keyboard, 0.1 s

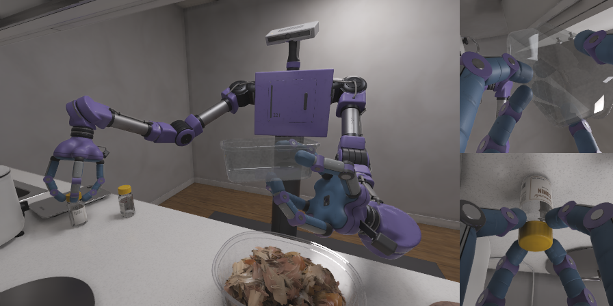R -481 284 591, -5 93 -38, 60 -27 -76, 35, tips 0 -29 179, 27 0 179, 0 26 178, -28 0 179. L 87 135 357, -86 -50 -7, 41 -61 -68, 67, tips 0 66 178, 19 0 173, 0 -20 174, -63 -3 179. Camera 380, 0 25 97, 100 1 0

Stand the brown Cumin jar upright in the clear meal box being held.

R> d1 r10 x15 L> x15
